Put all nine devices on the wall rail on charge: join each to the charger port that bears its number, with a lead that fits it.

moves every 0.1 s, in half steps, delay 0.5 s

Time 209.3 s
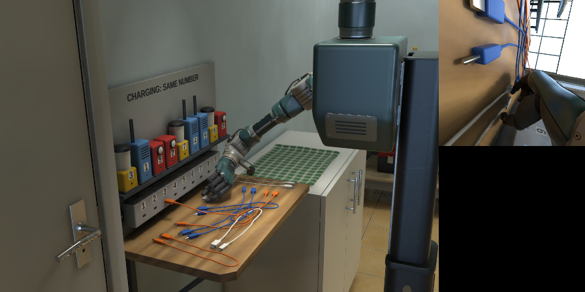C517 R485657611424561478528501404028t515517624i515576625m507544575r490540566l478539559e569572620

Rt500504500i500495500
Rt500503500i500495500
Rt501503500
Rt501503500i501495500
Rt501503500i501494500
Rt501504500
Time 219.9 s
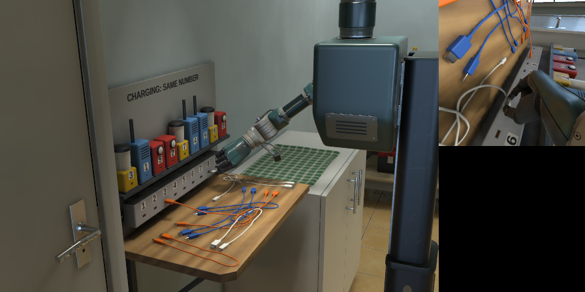C517 R495643634430563534462507408006t516532624i516560625m507544565r490542558l479541552e597557626

R497498498492508504500
R497498498493508502500
R496498499
R496498499
R496498499
R497498500
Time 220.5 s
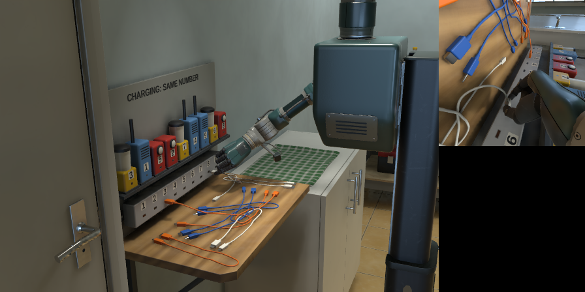C517 R495643634430563534460505408006t516532624i516560625m507544565r490542558l479541552e597558626

R497498500502498501500
R494498501503496500500t499506499
R493498499
R493498499503500500500t499508498i501493498r500501499
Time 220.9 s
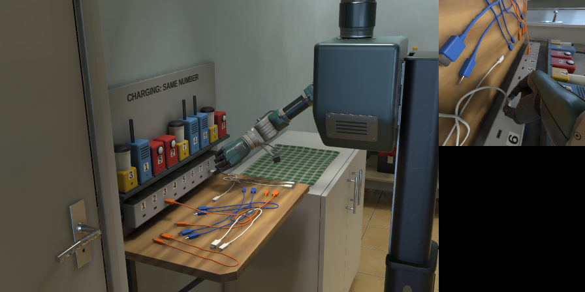C517 R494643635430563534458503409006t516532624i516560625m507544565r490542558l479541552e597558626

Rt499506498i501494499m500500499
Ri501495499
R501498498t500506498i501493498
Rt500508498i501491497l500501499
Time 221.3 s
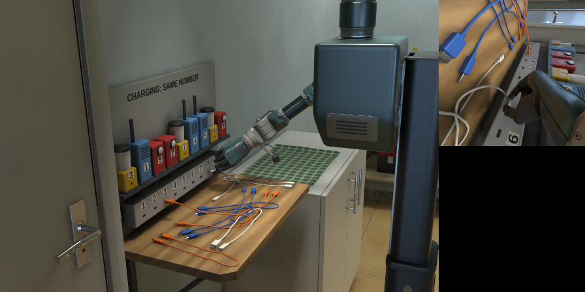C517 R493643635430563534459504409006t516532624i516560625m507544565r490542558l479541552e596558626

R500498500497498500500
R499496504490494500500t500509498i501491497m500501499r499500499e483498502
R498494506487492500500t501512496i502488496
R495494506t501515495i502486495
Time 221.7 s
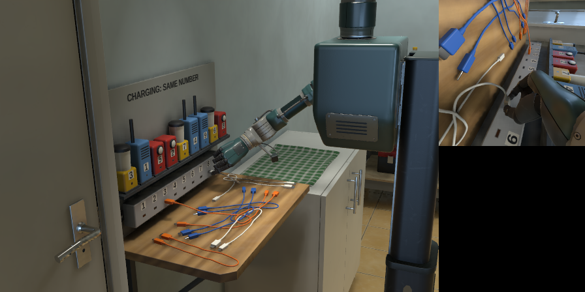C517 R492643635430563535459505409005t515532624i516560625m507544564r490543557l479541552e595558626

R492498504t502517494i503484494
R490498503t502518494i503482493
R491498505t502520493i504479492
R489500507
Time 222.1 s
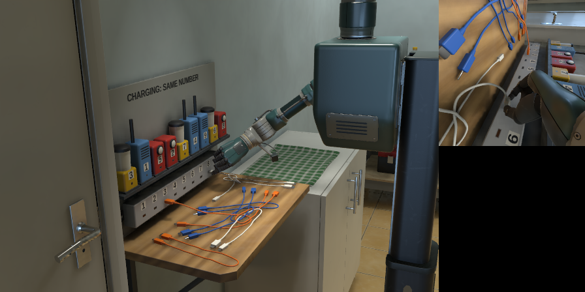C517 R492643636429564531461501408005t515532624i516559625m507545564r490543557l478542551e594558626

R488500509
Ri499479491
hold
R492498501
